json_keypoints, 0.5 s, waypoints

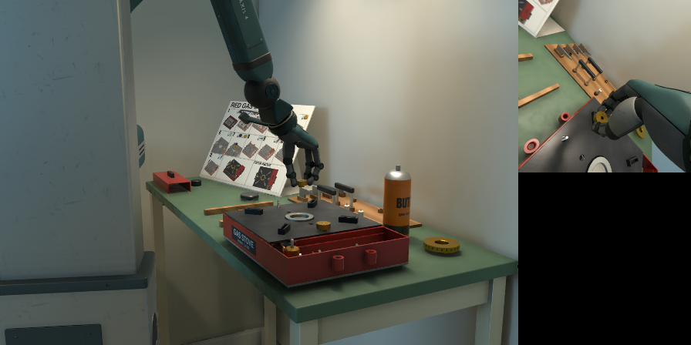R 308 -432 129, 0 0 -100, 47 -88 0, 20, tips 15 29 124, 21 64 125, 5 64 125. Base. Camera -884 -232 383, 98 -9 -19, -9 -100 -1
{"arm": {"points": [308.1, -431.8, 249.2, 298.4, -414.5, 129.1, 317.5, -449.8, 129.2], "thumb": [15.3, 28.5, 124.2], "index": [21.0, 63.7, 125.3], "middle": [4.5, 63.7, 124.9]}, "base": [0.0, 0.0, 0.000]}

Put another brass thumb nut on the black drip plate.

{"arm": {"points": [309.8, -378.8, 229.1, 303.0, -368.1, 109.1, 316.3, -390.0, 109.1], "thumb": [16.2, 41.6, 120.4], "index": [20.4, 55.1, 122.7], "middle": [4.8, 59.0, 123.1]}}
